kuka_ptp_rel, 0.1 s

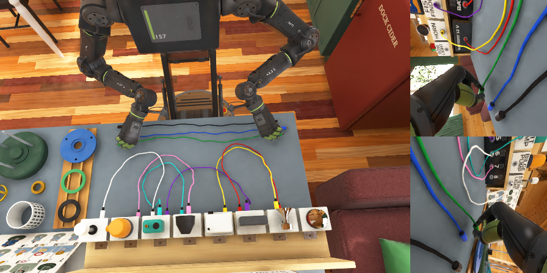R joints -5 31 -46 124 -43 -95 27, 331 -263 31, 10 -73 -67, 100 7 7, 2, tips 14 35 124, 16 60 125, 7 45 63, -10 42 56, -22 42 51. L joints -7 51 -42 127 -29 -89 38, 331 355 35, 8 73 -68, -100 6 -5, 2, tips 14 -35 125, 16 -59 125, 7 -44 66, -10 -41 59, -21 -40 53. Torso joints 454. Base. Camera 706 96 988, -37 -2 -93, 5 100 -4

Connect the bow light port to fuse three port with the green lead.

R: PTP_REL {A1 0.41, A2 0.11, A3 -0.86, A4 1.76, A5 0.24, A6 -0.25, A7 -2.33}
R: GRIP(0.0)
R: SET_little({little_x 0.0, little_y 0.0, little_z 1.0})
L: PTP_REL {A1 -0.36, A2 2.76, A3 0.47, A4 2.01, A5 2.02, A6 1.77, A7 -1.22}
L: GRIP(0.0)
